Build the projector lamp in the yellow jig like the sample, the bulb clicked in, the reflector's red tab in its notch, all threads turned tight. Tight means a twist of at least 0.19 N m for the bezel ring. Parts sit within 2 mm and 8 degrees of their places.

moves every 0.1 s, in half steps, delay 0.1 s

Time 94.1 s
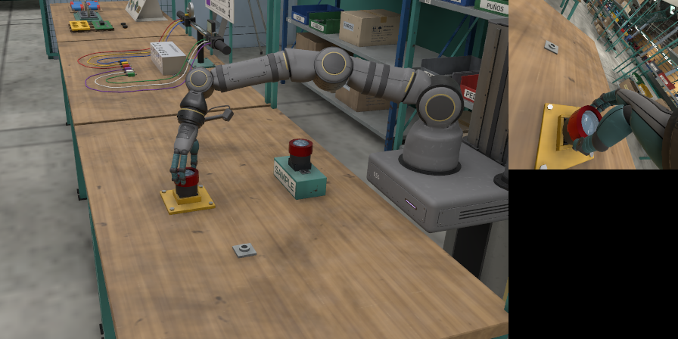C525 R463642556500600500461500408055t512505604i520572605m505573605e548585586

R500500500500592500500t501518499i499492500m500492499
R504504500500616500500
R504504500500632500500t502518498i499492499m500492499
R504506502500640500500
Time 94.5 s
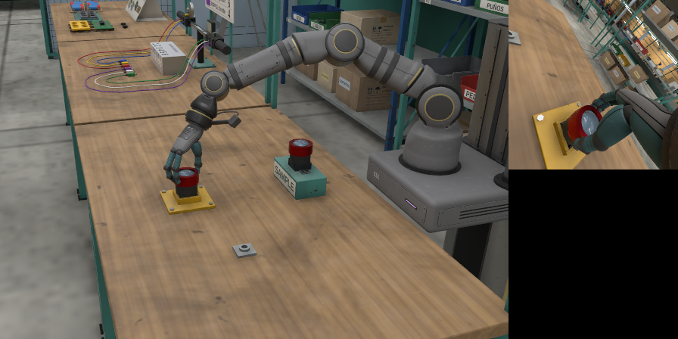C525 R463643555501600501424501435052t511507605i520571605m505572605e553573587

R502506502500644500500t504517498m500491499
R502504502500646500500i499491500
R500502502500648502500
R500500500502648502500
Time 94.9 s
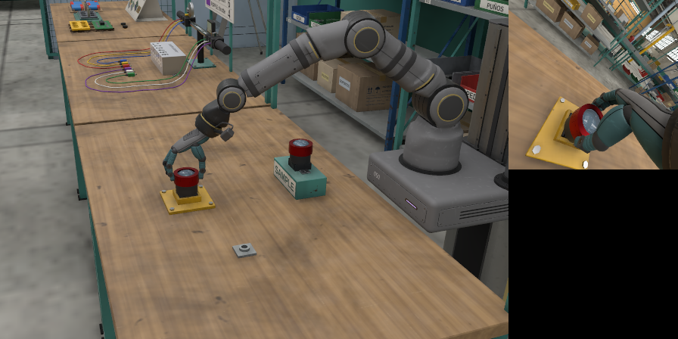C525 R463643556502600499401502516052t514509604i521573605m506573605e560563559

R498498498504646502500t500514499i498488500
R498498498506632502500
R500500496506618502500
R502500496504600500500t499517498i499491499m500492499
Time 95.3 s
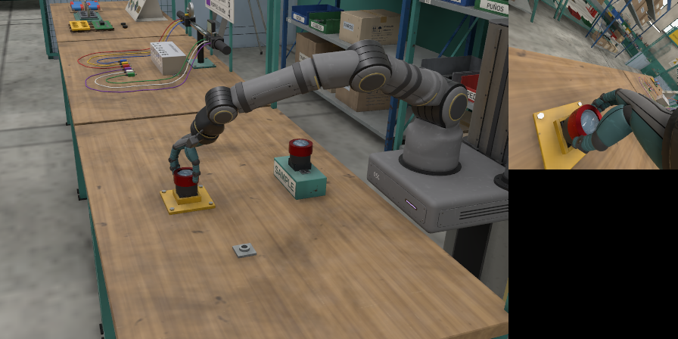C525 R463643556500600499437501578052t514506605i520571605m505571605e558578544

R504500496502570500500
hold
hold
hold
